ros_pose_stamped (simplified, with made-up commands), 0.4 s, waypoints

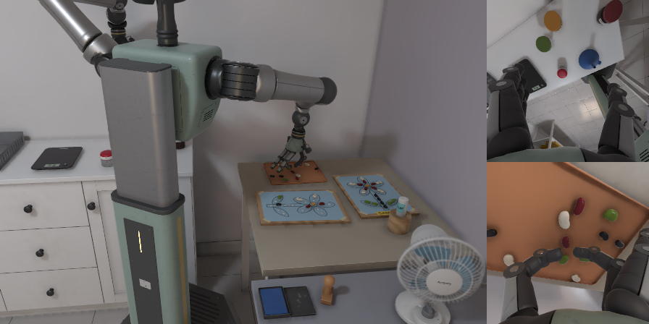R 556 -274 30, -9 5 -99, -85 52 11, 14, tips 0 -17 128, 23 102 129, 0 15 131, -23 101 131. L 341 444 427, 0 0 -100, 0 -100 0, 126, tips 0 76 145, 23 -74 147, 0 -74 147, -23 -74 147. Base. Camera -989 -733 839, 82 37 -44, 42 -91 1
right_pose: {position: {x: 0.5564, y: -0.2742, z: 0.0299}, orientation: {x: 0.486, y: -0.872, z: -0.046, w: 0.027}}
right_gripper: {position: 0.0140}
right_thumb: {thumb_x: 0.0000, thumb_y: -0.0167, thumb_z: 0.1284}
right_index: {index_x: 0.0230, index_y: 0.1023, index_z: 0.1294}
right_middle: {middle_x: 0.0000, middle_y: 0.0150, middle_z: 0.1306}
right_ring: {ring_x: -0.0230, ring_y: 0.1007, ring_z: 0.1310}
left_pose: {position: {x: 0.3410, y: 0.4436, z: 0.4266}, orientation: {x: 1.000, y: 0.000, z: -0.002, w: 0.001}}
left_gripper: {position: 0.1261}
left_thumb: {thumb_x: 0.0000, thumb_y: 0.0757, thumb_z: 0.1449}
left_index: {index_x: 0.0230, index_y: -0.0741, index_z: 0.1465}
left_middle: {middle_x: 0.0000, middle_y: -0.0741, middle_z: 0.1465}
left_ring: {ring_x: -0.0230, ring_y: -0.0741, ring_z: 0.1465}
base: {forward: 0.0000, left: 0.0000, turn_left: 0.000}

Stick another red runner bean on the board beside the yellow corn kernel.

right_pose: {position: {x: 0.5564, y: -0.2742, z: 0.0079}, orientation: {x: 0.490, y: -0.869, z: -0.059, w: 0.032}}
right_gripper: {position: 0.0142}
right_thumb: {thumb_x: 0.0000, thumb_y: -0.0166, thumb_z: 0.1284}
right_index: {index_x: 0.0230, index_y: 0.1022, index_z: 0.1296}
right_middle: {middle_x: 0.0000, middle_y: 0.0147, middle_z: 0.1306}
right_ring: {ring_x: -0.0230, ring_y: 0.1033, ring_z: 0.1284}
left_pose: {position: {x: 0.3415, y: 0.4431, z: 0.4269}, orientation: {x: 1.000, y: 0.000, z: -0.002, w: 0.001}}
base: {forward: -0.0004, left: 0.0000, turn_left: 0.000}
